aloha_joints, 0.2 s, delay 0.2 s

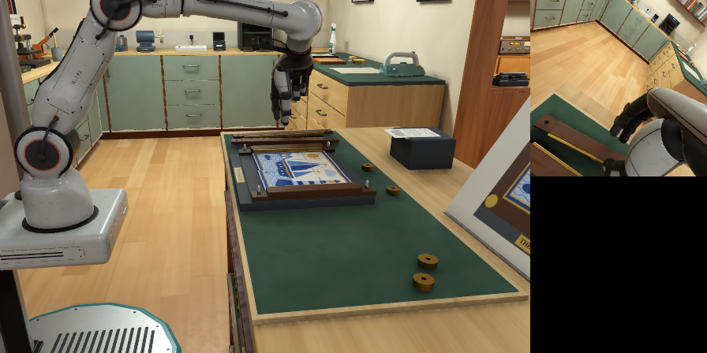R joints -5 25 74 9 95 -121, 636 183 75, 1 0 -100, -1 100 0, 39, tips 22 37 177, 34 97 178, 9 96 178, -14 57 94, -31 56 85. Torso joints 330. Base. Camera 428 -999 346, 12 93 -36, 99 -13 1
[-0.081, 0.434, 1.299, 0.159, 1.660, -2.119, 0.28, 0.022, 0.037, 0.177, 0.034, 0.097, 0.178, 0.009, 0.096, 0.178, -0.014, 0.057, 0.094, -0.031, 0.056, 0.085, 0.330, 0.000, 0.000, 0.000]

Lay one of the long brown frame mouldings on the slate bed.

[-0.082, 0.470, 1.325, 0.162, 1.659, -2.219, 0.28, 0.022, 0.037, 0.177, 0.034, 0.096, 0.178, 0.009, 0.096, 0.178, -0.014, 0.057, 0.093, -0.030, 0.055, 0.084, 0.330, 0.000, 0.000, 0.000]
